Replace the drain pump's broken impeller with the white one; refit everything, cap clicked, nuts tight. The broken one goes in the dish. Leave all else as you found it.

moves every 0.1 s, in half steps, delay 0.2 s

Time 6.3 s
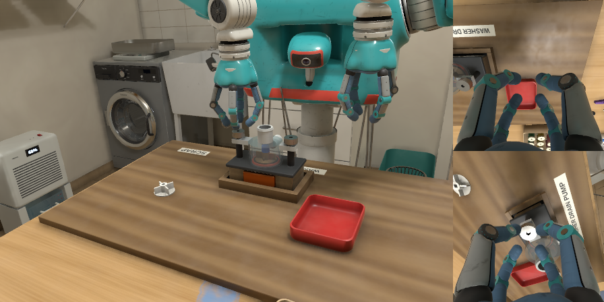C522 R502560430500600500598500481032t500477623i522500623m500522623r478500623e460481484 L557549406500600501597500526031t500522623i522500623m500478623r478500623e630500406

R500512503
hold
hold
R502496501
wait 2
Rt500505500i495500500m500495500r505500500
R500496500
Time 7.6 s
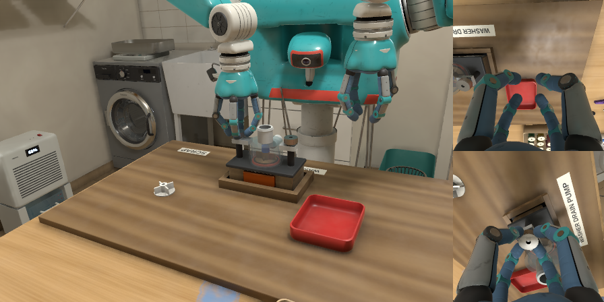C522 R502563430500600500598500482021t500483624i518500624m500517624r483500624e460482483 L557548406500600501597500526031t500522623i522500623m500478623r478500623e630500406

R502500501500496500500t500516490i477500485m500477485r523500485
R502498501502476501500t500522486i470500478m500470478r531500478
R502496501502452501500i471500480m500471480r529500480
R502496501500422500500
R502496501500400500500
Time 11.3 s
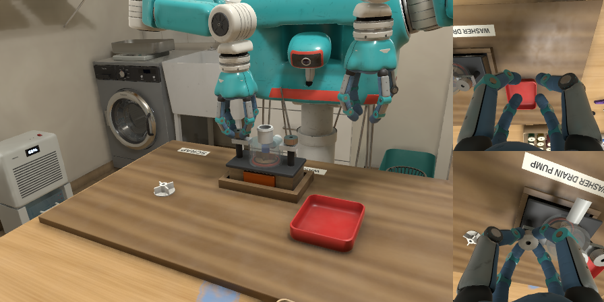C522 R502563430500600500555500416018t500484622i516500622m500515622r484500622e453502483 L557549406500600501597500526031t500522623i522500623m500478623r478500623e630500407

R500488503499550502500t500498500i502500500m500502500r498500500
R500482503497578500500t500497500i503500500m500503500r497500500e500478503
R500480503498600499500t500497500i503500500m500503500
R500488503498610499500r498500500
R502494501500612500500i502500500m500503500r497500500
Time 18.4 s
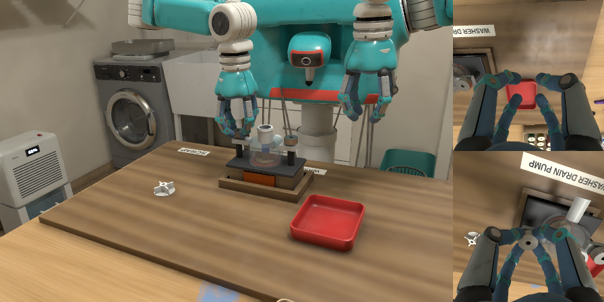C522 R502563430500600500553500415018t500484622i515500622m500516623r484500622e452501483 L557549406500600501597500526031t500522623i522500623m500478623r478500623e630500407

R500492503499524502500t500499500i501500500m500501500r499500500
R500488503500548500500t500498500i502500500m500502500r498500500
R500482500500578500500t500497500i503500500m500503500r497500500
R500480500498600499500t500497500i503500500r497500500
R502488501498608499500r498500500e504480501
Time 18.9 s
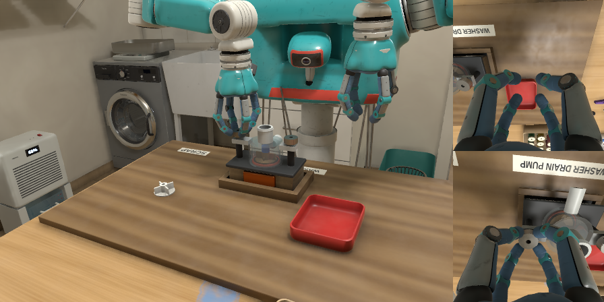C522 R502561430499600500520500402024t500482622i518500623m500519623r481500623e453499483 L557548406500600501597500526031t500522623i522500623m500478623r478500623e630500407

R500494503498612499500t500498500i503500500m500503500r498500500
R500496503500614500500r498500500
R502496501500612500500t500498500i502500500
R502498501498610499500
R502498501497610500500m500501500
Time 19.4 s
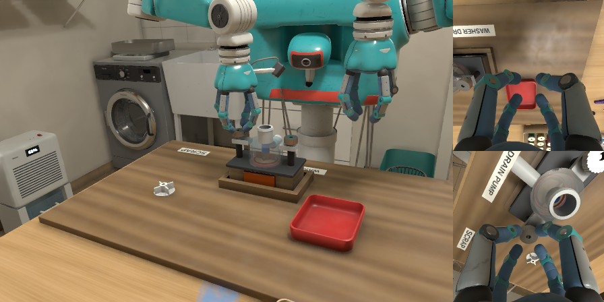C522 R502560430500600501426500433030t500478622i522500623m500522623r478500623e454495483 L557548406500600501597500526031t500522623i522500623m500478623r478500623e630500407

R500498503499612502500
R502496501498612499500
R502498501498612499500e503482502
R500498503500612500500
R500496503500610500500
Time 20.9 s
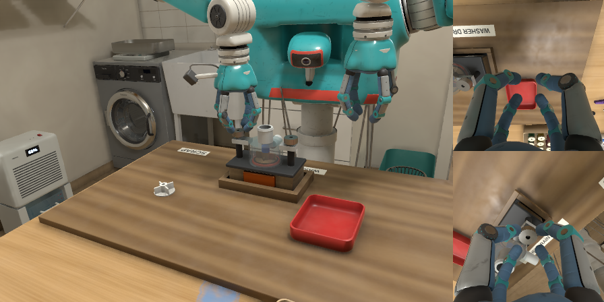C522 R502560430501600500575499567032t500477623i522500623m500522623r478500623e458483484 L557549406500600501597500526031t500522623i522500623m500478623r478500623e630500406

R502510501499608502500
R502510501498588499500
R499508502498564499500
R499502502500534500500
R502498501500512500500
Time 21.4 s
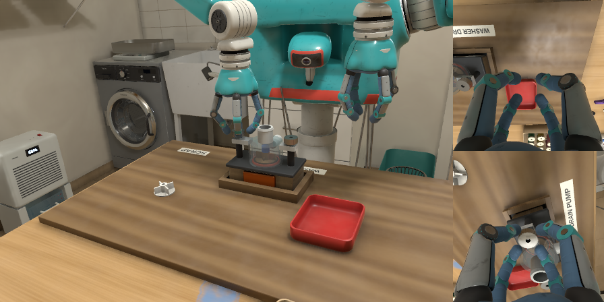C522 R502563430500600499599500486032t500477623i522500623m500522623r478500623e462479484 L557549406500600501597500526031t500522623i522500623m500478623r478500623e630500406

hold
R500498503
Rt500503500i496500500m500496500r503500500
R502498504i495500500m500495500r504500500
R502500504502498501500t500504500
R500498503t500504500i495500500m500495500r504500500
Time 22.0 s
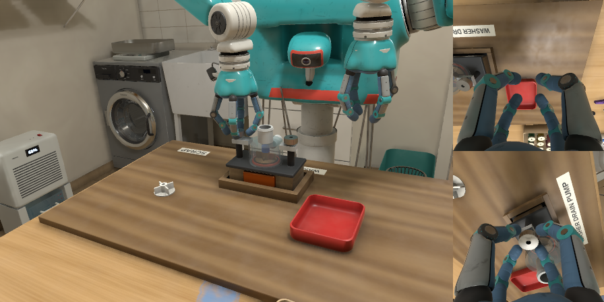C522 R502563430500600499598500481029t500479623i521500623m500521623r479500623e462479484 L557549406500600501597500526031t500522623i522500623m500478623r478500623e630500406

Rt500504501i495500500m500495500r504500500
Rt500504501i495500500m500499500r499500500
R500498503500494500500t500502499i495500498m500495498r505500498
R500498503500476500500t500508495i487500492m500485492r514500493
R502498501500452500500t500511493i483500490m500480489r519500490
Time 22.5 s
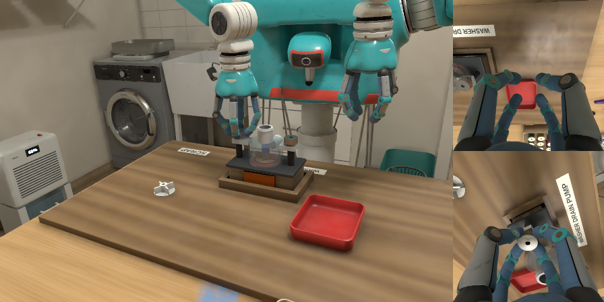C522 R502563430500600500598500482022t500483624i516500624m500518624r480500624e462479483 L557548406500600501597500526031t500522623i522500623m500478623r478500623e630500406

R502498501500422500500m500482490r518500491
R500496503500400500500m500483491
R500496503500390500500
R502496501500388500500
R502496501502388501500
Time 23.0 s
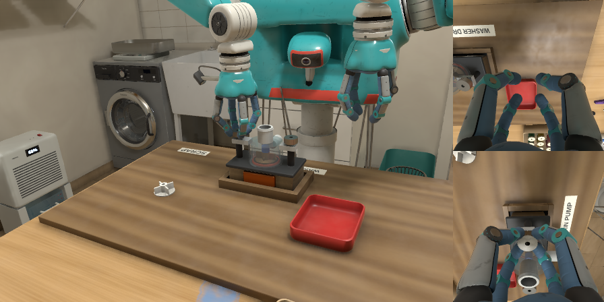C522 R502563430500600500589500546019t500484622i515500622m500516623r482500622e459484484 L557549406500600501597500526031t500522623i522500623m500478623r478500623e630500407

R502496501502388501500t500511494i483500491m500482491
R503496502500390500500t500510495i485500492m500483492
R503496502500390500500t500512494i482500490m500481490r519500491
R503496502500388500500t500511494i483500490m500482490r517500491e496510499
R503496502500388500500t500513493i481500489m500480489r520500490
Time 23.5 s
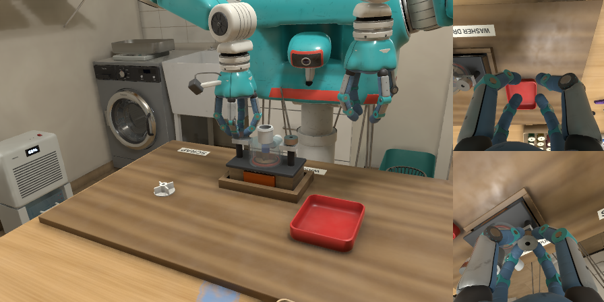C522 R502563430500600500505500600019t500484622i515500623m500516623r483500622e456489483 L557549406500600501597500526031t500522623i522500623m500478623r478500623e630500407

R502496504500388500500t500514492i479500487m500478487r522500488
R502496504502388501500t500515492i478500486m500477486r522500487
R502496504502388501500
R502496504502388501500
R502496504502388501500
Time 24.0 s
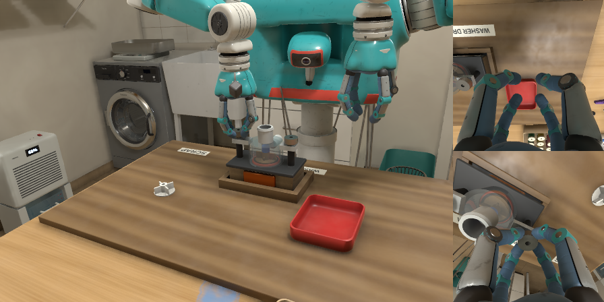C522 R502563430500600500416500554019t500484622i515500622m500516623r483500622e454493483 L557549406500600501597500526031t500522623i522500623m500478623r478500623e630500407

R500496503502388501500
R499496504500388500500
R499496504500388500500
R499496504502388501500
R499496504502388501500
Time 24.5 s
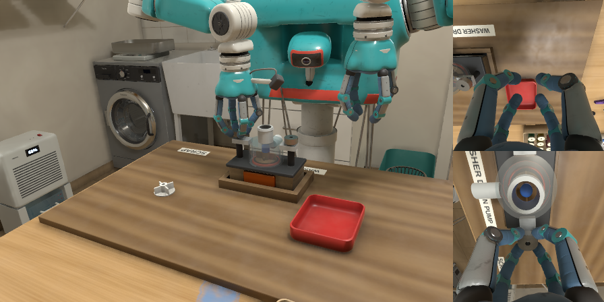C522 R502563430501600499411500454019t500484622i515500622m500516623r483500622e453497483 L557549406500600501597500526031t500522623i522500623m500478623r478500623e630500407

R499496504502388501500e500502500
R499496504502388501500
R498496503502388501500
R498496503502392501500
R498496503500412503500
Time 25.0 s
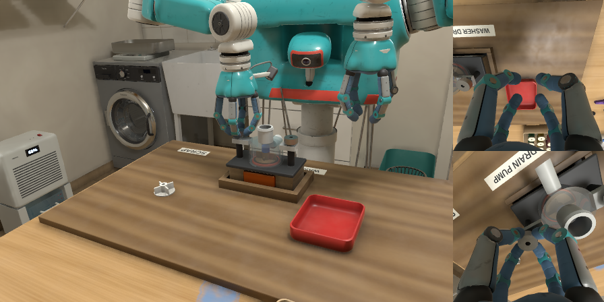C522 R502563430501600500495500400019t500484622i515500622m500516623r483500622e453499483 L557549406500600501597500526031t500522623i522500623m500478623r478500623e630500406

R499496502499436502500
R499496502500466500500
Rt500512493i481500489m499480489r519500490
Rt500511494i484500491m499482490r516500492
Rt500512493i481500489m499480489r519500490
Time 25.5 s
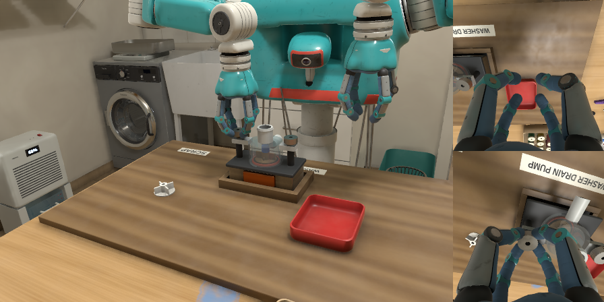C522 R502563430500600500553500415019t500484622i515500622m500516623r483500622e453500483 L557548406500600501597500526031t500522623i522500623m500478623r478500623e630500407

Rt500510495i485500492m500484492r515500493
Rt500504499i494500498m500494498r506500498
R499496502500504500500t500499500i501500500m500501500r499500500
R499492502500524500500t500498500i502500500m500502500r498500500
R499490502500548500500t500497499i503500499m500503499r497500499
R502484501500576500500t500497499i502500499
R502482501499596502500t500498500m500502500r498500500
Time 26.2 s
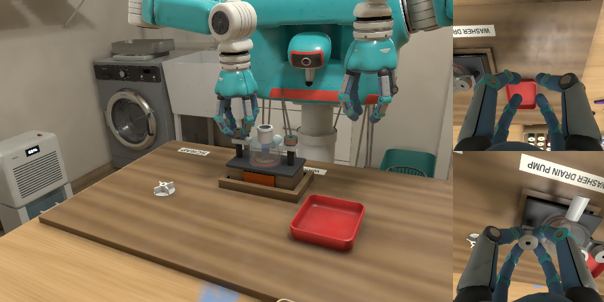C522 R502562430500600500542500409023t500482623i518500623m500518624r481500623e453500483 L557549406500600501597500526031t500522623i522500623m500478623r478500623e630500406

R502486501497606500500i502500500m500502500e504478501
R500494503498608499500t500499501i503500501m500503501r499500501
R500498503498608499500t500498501m500502500r499500501
R502498501498608499500r499500500
R500498503500610500500i502500500m500501500r499500500
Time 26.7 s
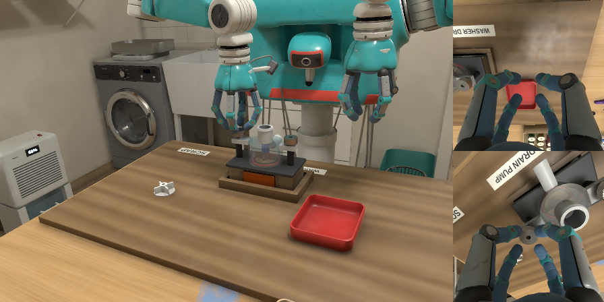C522 R502560430500600500453500412029t500479623i521500623m500521623r479500623e453495484 L557549406500600501597500526031t500522623i522500623m500478623r478500623e630500407

R500496503500610500500i501500500
R502496501498608499500
R502496501497608500500e504484501
R500498503499608502500
R502498501498608499500
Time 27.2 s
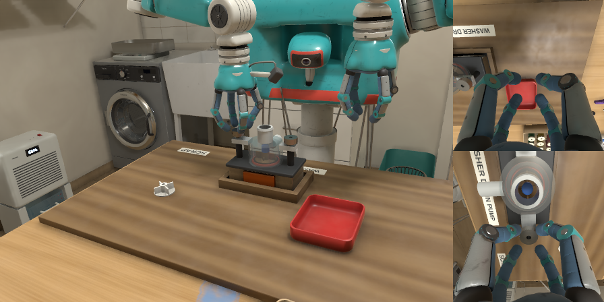C522 R502560430501600500400501494031t500478623i522500623m500522623r478500623e454493484 L557548406500600501597500526031t500522623i522500623m500478623r478500623e630500406

R502498501498608499500e506482502
R500496503500608500500
R500496503500610500500
R502496501498608499500
R502496501497608500500
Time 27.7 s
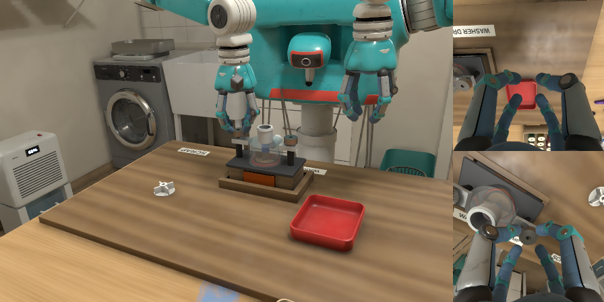C522 R502560430500600500443500582031t500478623i522500623m500522623r478500623e456488484 L557549406500600501597500526031t500522623i522500623m500478623r478500623e630500407

R500498503499608502500
R502506501500608500500e511484498
R502512501498604499500
R502510501498586499500
R500506503500562500500
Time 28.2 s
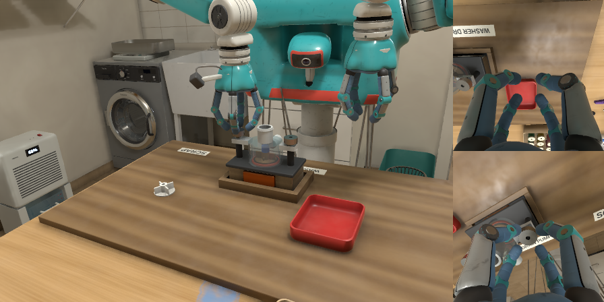C522 R502561430500600500540500592031t500478623i522500623m500522623r478500623e458484484 L557548406500600501597500526031t500522623i522500623m500478623r478500623e630500407

R500502503500534500500
hold
hold
hold
R500496500t500505500i495500500m500495500r505500500
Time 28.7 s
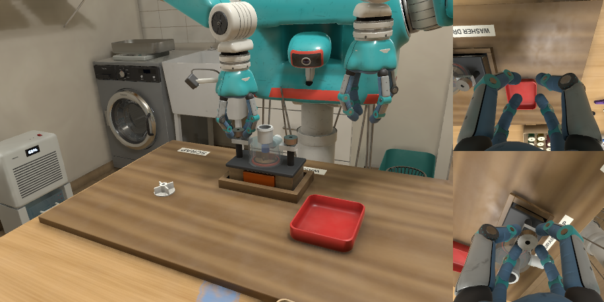C522 R502563430500600500571500570031t500478623i522500623m500522623r478500623e459483484 L557549406500600501597500526031t500522623i522500623m500478623r478500623e630500406

R501496498
Rt500505500i495500500m500495500
Rt500505500i495500500m500495500r505500500
R502496501500498500500t500500499i500500499m500499500r505500500
R502498501500494500500t500504498i494500497m500494497r505500498
R502498501500476500500t500511494i484500492m500484492r514500492
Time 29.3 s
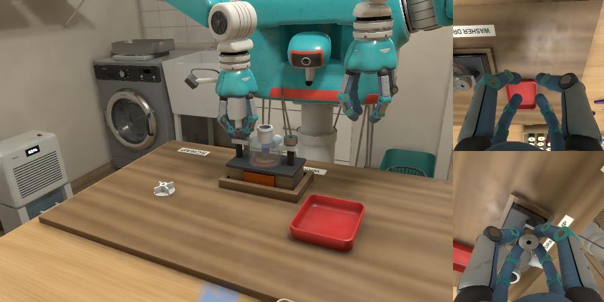C522 R502563430500600500571500570023t500482624i519500624m500519624r482500624e459483483 L557548406500600501597500526031t500522623i522500623m500478623r478500623e630500406

R499498502502454501500t500513494i480500490m500482490r516500490
R499496502502426501500
R499496502500404500500i482500491r515500492
R499496502500396500500
R499496502500394500500t500512494i482500490m500482490r517500491
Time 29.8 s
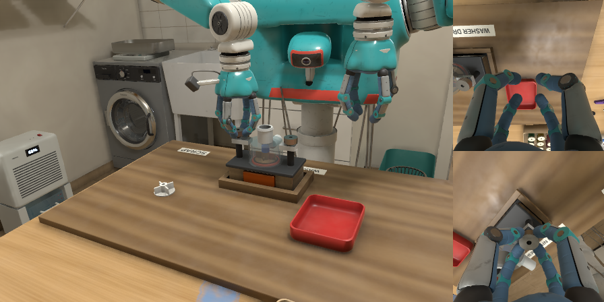C522 R502563430500600501535500594020t500484623i518500623m500517623r484500622e458487483 L557549406500600501597500526031t500522623i522500623m500478623r478500623e630500406

R500496500500392500500t500513493i480500489m500480489r519500490e494510501
R500496500500392500500t500515492i478500487m500477487r521500488
R500496500500392500500t500516491i477500487m500477486r522500487
R500496500500394500500
R500494500500394500500
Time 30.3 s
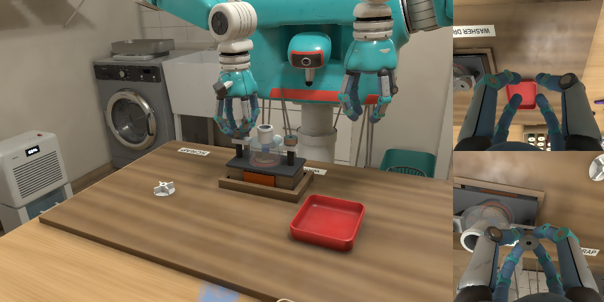C522 R502563430500600500439500579020t500484622i517500622m500517623r484500622e455491483 L557548406500600501597500526031t500522623i522500623m500478623r478500623e630500406

R500494500500392500500
R500496500500392500500
R500494500499392502500
R502494501502392501500
R500492500502392501500e501502498
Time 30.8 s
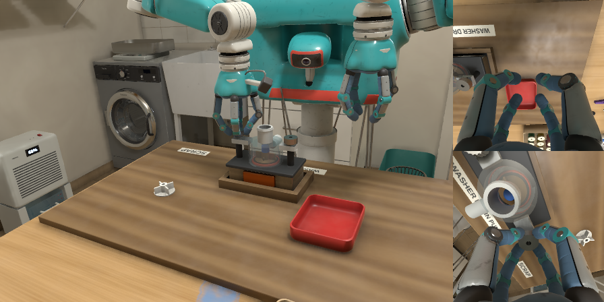C522 R502563430501600500400501492019t500484622i516500622m500517622r484500622e454495483 L557548406500600501597500526031t500522623i522500623m500478623r478500623e630500407

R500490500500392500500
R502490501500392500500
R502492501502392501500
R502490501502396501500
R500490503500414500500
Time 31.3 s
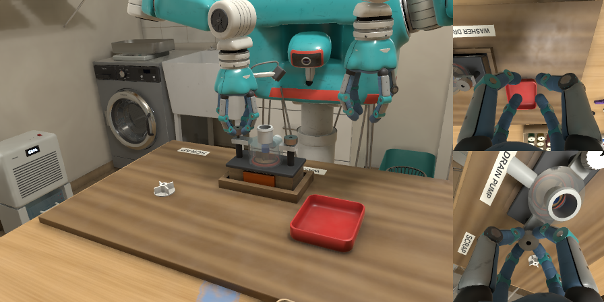C522 R502562430500600500446500416019t500484622i516500622m500517622r484500622e453496483 L557548406500600501597500526031t500522623i522500623m500478623r478500623e630500407

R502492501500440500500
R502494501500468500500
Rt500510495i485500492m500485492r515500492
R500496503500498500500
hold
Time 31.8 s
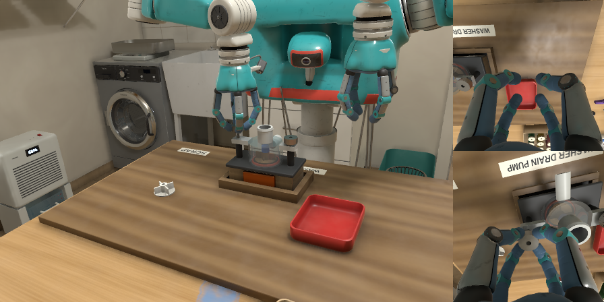C522 R502560430500600500511500401019t500484622i516500622m500516622r484500622e453497483 L557549406500600501597500526031t500522623i522500623m500478623r478500623e630500406

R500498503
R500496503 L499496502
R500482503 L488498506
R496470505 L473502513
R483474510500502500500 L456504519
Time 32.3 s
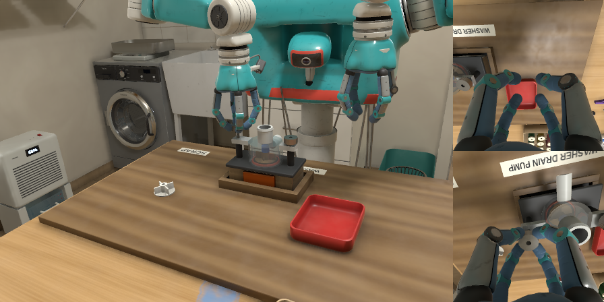C522 R502559430500600500511500401019t500484622i516500622m500516622r484500622e453497484 L556549406500600501597500526031t500522623i522500623m500478623r478500623e628500406

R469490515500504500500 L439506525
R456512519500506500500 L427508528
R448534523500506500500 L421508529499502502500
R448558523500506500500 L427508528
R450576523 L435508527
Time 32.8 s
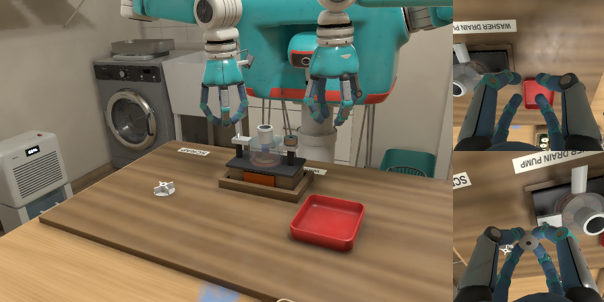C522 R493560434500600500507500400019t500484622i516500622m500516622r484500622e446497489 L539551412500600501597500525031t500522623i522500623m500478623r478500623e611502406

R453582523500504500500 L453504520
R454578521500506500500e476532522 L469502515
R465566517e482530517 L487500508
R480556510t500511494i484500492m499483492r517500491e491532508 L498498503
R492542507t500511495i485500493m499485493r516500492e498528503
